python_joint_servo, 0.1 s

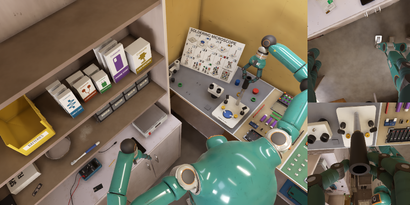R joints 101 85 -73 80 -53 105 0, 439 -352 297, -18 34 -92, -91 -42 2, 25, tips 0 -21 145, 12 21 147, -12 19 146. L joints 116 131 -96 138 -72 93 -61, 223 421 204, 0 0 -100, 0 -100 0, 126, tips 0 75 145, 12 -74 147, -12 -74 147. Torso joints 476. Base. Camera -186 354 1350, 54 -10 -84, -32 -94 -9
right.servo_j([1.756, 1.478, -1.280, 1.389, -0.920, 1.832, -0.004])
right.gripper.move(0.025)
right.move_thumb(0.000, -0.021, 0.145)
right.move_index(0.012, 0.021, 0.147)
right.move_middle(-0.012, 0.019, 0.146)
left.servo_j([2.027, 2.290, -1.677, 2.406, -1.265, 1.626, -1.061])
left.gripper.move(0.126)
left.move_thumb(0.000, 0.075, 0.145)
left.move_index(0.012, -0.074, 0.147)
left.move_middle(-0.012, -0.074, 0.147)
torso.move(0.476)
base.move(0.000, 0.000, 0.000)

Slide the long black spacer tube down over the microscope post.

right.servo_j([1.747, 1.479, -1.281, 1.398, -0.922, 1.820, -0.004])
right.gripper.move(0.010)
right.move_thumb(0.000, -0.001, 0.136)
right.move_index(0.012, 0.004, 0.140)
right.move_middle(-0.012, 0.005, 0.140)
